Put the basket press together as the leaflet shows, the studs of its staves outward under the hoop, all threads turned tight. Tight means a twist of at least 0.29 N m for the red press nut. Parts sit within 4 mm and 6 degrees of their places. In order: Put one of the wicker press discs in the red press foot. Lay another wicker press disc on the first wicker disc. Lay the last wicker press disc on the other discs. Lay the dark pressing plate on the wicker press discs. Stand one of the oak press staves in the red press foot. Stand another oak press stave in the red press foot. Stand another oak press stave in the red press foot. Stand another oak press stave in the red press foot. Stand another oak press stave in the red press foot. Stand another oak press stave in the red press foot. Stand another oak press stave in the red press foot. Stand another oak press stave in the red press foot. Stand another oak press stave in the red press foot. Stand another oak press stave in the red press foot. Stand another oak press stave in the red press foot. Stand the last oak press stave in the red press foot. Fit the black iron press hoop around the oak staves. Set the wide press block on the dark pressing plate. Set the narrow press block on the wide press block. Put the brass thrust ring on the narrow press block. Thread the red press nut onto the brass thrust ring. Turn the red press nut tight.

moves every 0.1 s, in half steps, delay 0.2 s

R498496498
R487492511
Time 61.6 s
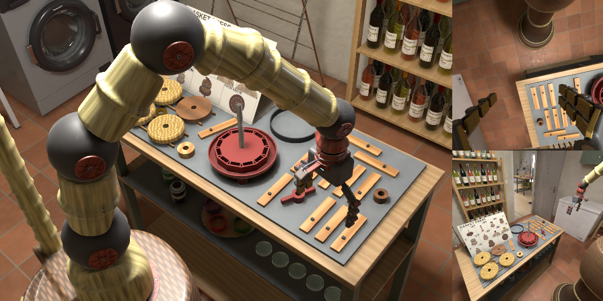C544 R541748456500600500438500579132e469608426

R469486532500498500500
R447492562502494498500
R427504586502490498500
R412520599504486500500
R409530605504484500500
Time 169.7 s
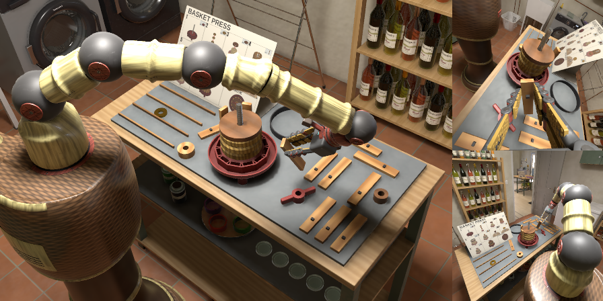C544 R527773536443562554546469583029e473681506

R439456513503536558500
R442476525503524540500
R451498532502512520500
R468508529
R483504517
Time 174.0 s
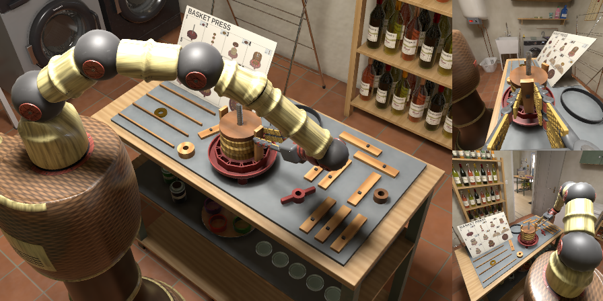C544 R509775546440541569574496567029e471677506

R495504508494500498500
R496506506
R496508504
R496510502
R496510502
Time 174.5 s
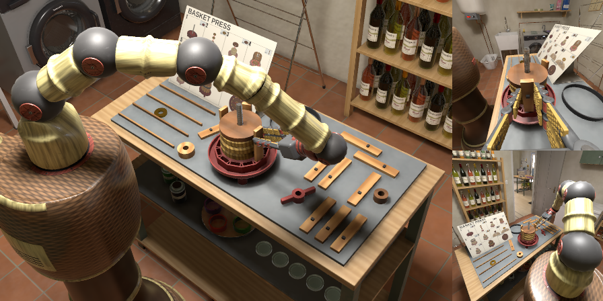C544 R509777547441545567574498567029e470677507

R496506502
hold
hold
R496496500500500498510
R496496500500500498507
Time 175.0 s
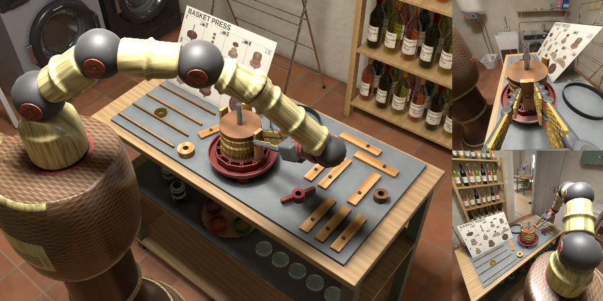C544 R509779548441545567574499567029e471678507

hold
hold
hold
hold
hold
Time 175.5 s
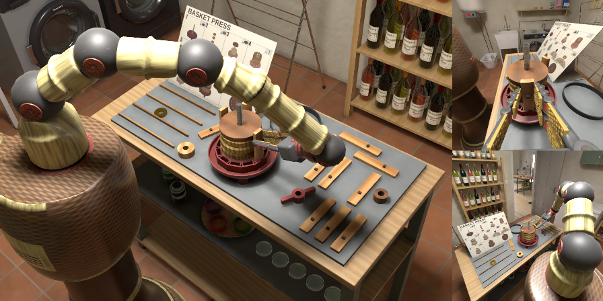C544 R509779548441546567574498567036e471678507

hold
hold
hold
R498496500
R498496498500500500494
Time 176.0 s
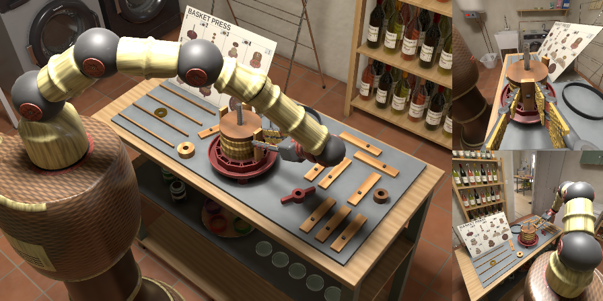C544 R509779548441546567574498567036e471678507

R511488483
R527476464498502500500
R531462460482520501500
R518452473464542503500
R501444492452556502500
R492444501450560502500
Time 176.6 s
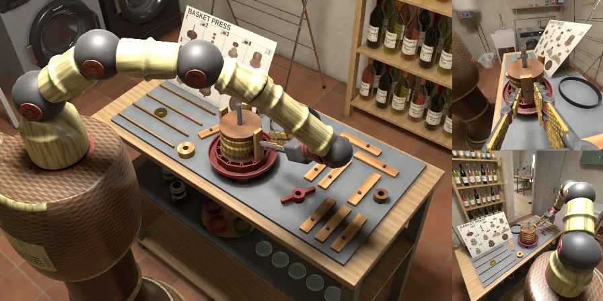C544 R515774541450553568583507556030e468669504

R487454509448560502500
R489466511448560504500
R491478513446560504500
R489486513446560504500
R487490515448558504500
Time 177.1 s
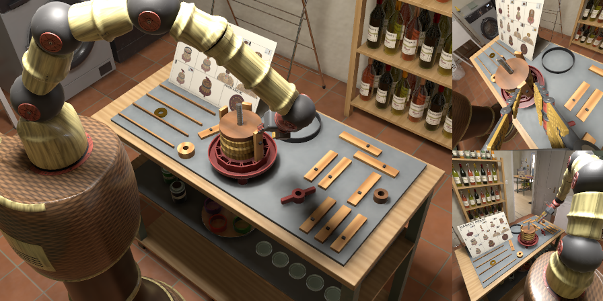C544 R512764544483581555598522498030e448637510

R485492515450558504500
R487494513454554502500
R489494511458548503500
R489496509462544503500
R489496509466540503500
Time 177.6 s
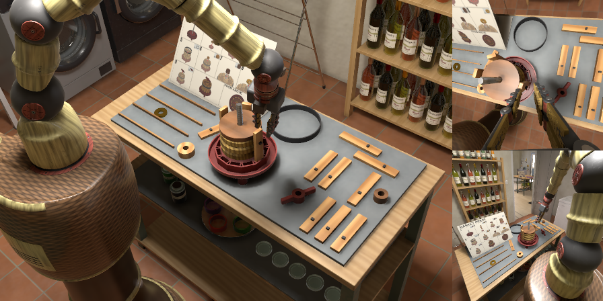C544 R510763547499598521583513445030e435623524

R485502515474530502500
R478508520482518501500
R476512518490510501500
R481508510
R490504505
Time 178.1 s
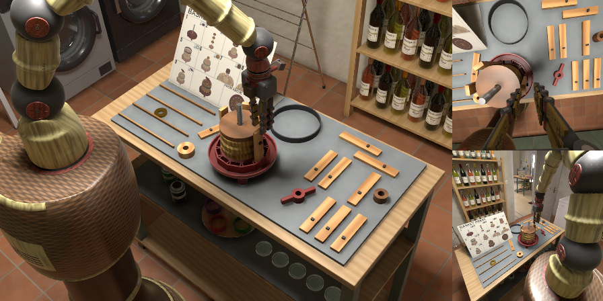C544 R506765551500600501568500426030e433622532

hold
hold
hold
hold
hold
hold
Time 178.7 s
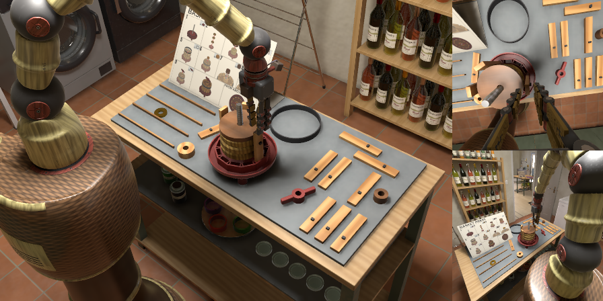C544 R505766552500600501567500426030e433623533

hold
R496512500
R496528500500498498500
R496532502
R498522500
R498510500
hold
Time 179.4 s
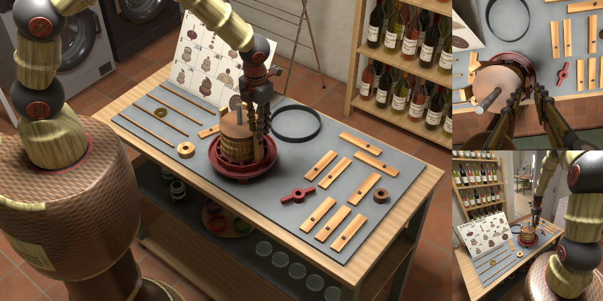C544 R505772553500600501568500427030e436625534

hold
R496496500502500500470
hold
R496498498
hold
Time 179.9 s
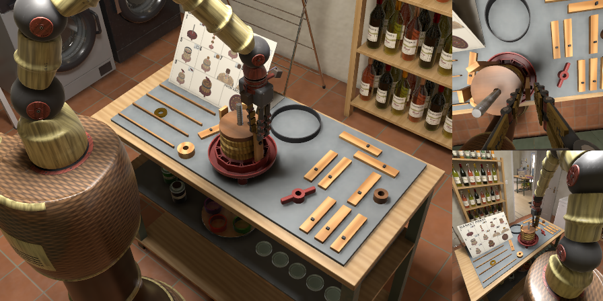C544 R505772553500600501568501427030e436626533

hold
hold
hold
R498496500
hold
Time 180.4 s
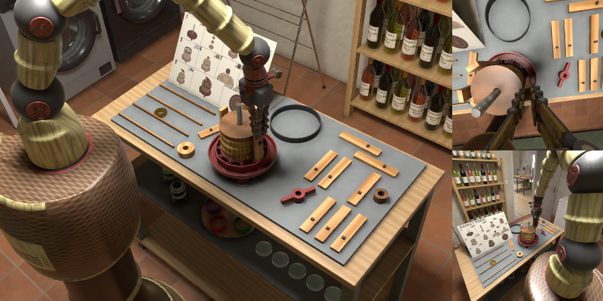C544 R505773552500600501568501427011e436626533

hold
hold
hold
R496472500
R498446498
R504432496500494498500
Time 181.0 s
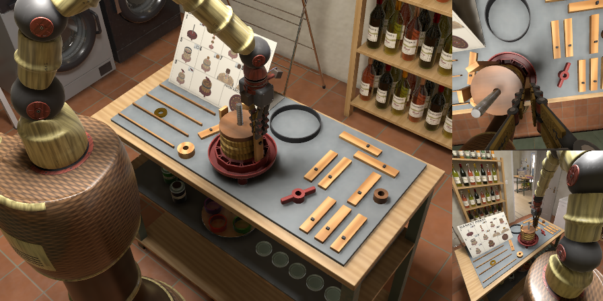C544 R505772552500600501568501427011e436625533

R512440497500486500500
R523460510498464500500
R530480529498442500500
R530494545500426500500
R526496554500422502500
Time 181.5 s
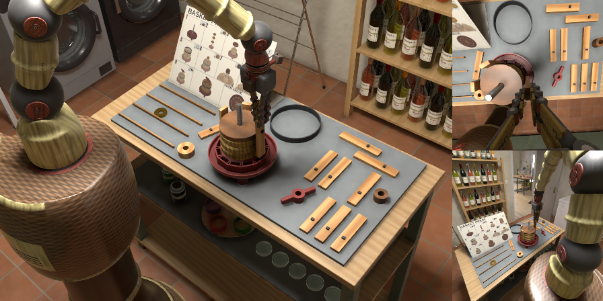C544 R508760553500600501580500439011e433622533

R515494557502420502500
R509494559502418502500
R503494560502418506500
R499496560501418508500
R495498556503422510500
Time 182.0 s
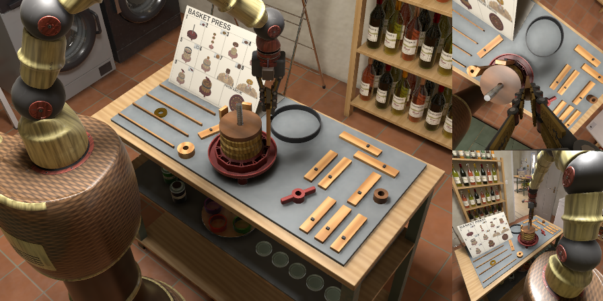C544 R514760568498600500600502505011e438626541

R492498550503428512500
R489498537503442512500
R488498527503456510500
R489500513503474506500
R490500503502488502500
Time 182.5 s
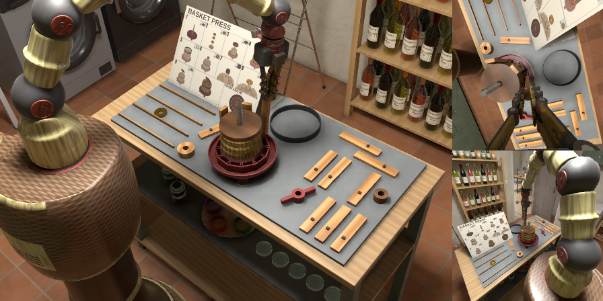C544 R513760581488599498578511561011e442631548

R492500497
hold
R496496500500500500500
hold
hold
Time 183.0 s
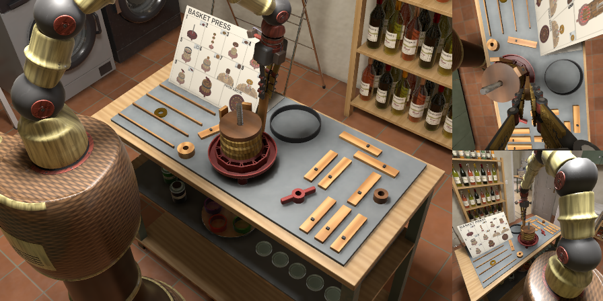C544 R512761581487599498573511568011e442632548

hold
hold
hold
R488510497
R482522495500500502500
R482524495
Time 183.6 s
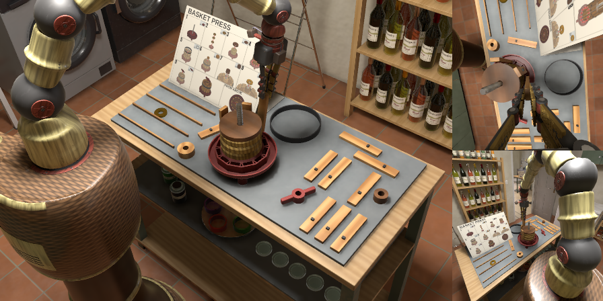C544 R511761582487599498572511568011e442632548

R492514497
R496508498
R498504498
R496504498
hold
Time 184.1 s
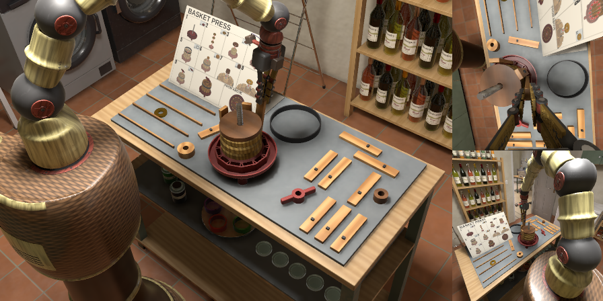C544 R510765581485599497572512568011e443633549

hold
R496502498
R496498498
R498498498
R500498498
R504498496
R506498497
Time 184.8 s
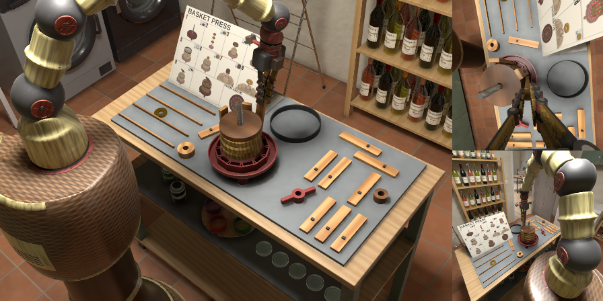C544 R510765581485599497572513568011e443634549

R506498498
R500498498500500496500
R494498498500500494500
R488500497501500492500
R486500497501500492500
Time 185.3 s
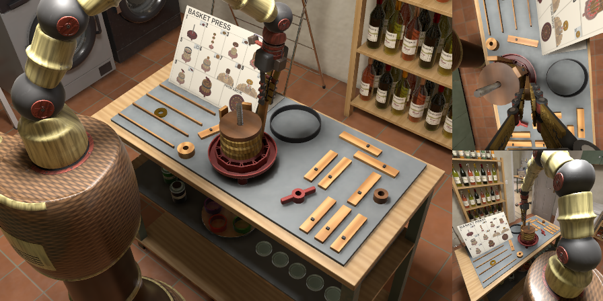C544 R512766581486599498572512568011e444634548

R486502497501500492500
R486502495502500494500
R488502495502500494500
R488502495
R486504497500500496500
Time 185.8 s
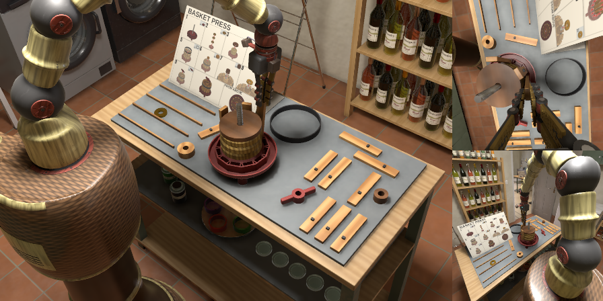C544 R509767580492600499573506568011e440631547

R486504499500498496500
R486506499500498496500
R488504497500500496500
R490506497
R492508497
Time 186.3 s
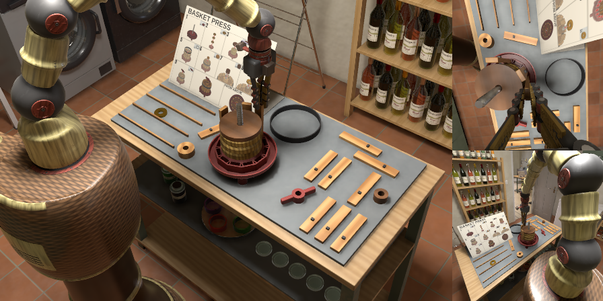C544 R507769580497600500573502568011e437629547

R494510500
R496510500500500500513
R496506500
Re512500505
hold
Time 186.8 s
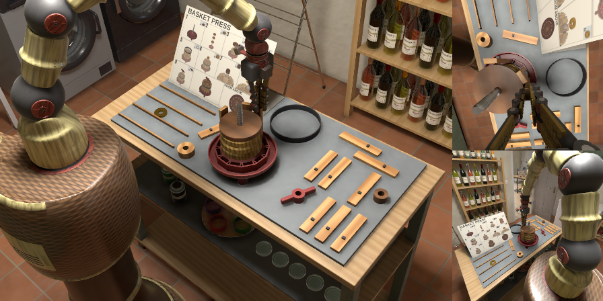C544 R506772579498600500573501568011e438630547

hold
hold
hold
hold
R498466498502498498515
